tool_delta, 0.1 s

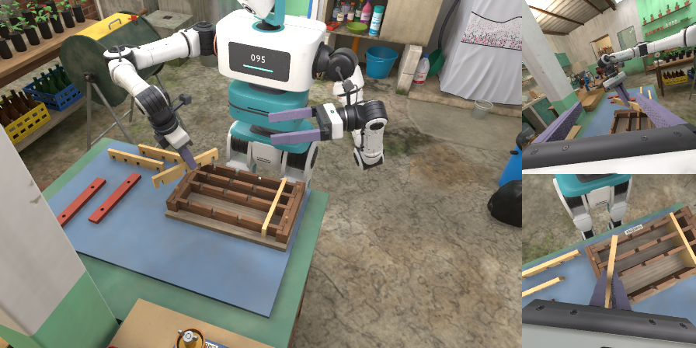R -199 702 798, 24 95 20, 64 0 -77, 11. L 46 528 746, -99 14 -5, -2 19 98, 128. Base. Camera 1701, 1 68 73, 100 -2 0

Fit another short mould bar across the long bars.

R508507505509500472489 L500500500 B500500500
